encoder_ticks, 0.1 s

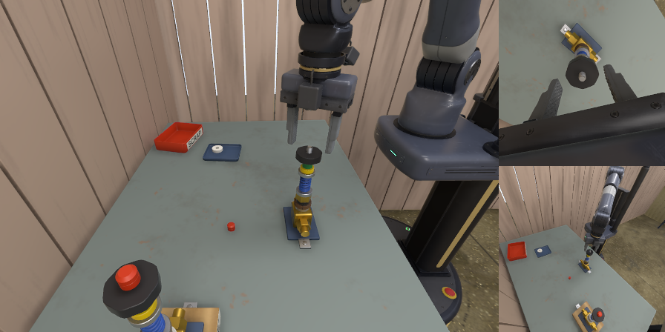R joints -36 37 71 0 71 156, 469 301 219, 0 0 -100, -87 50 0, 62. Torso joints 517. Base. Camera 567 712 444, 4 -83 -56, -100 -2 -3
1636,2474,2858,2049,2858,3824,62,517,0,0,2048

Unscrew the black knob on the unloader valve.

1637,2490,2874,2050,2828,3821,62,517,0,0,2048
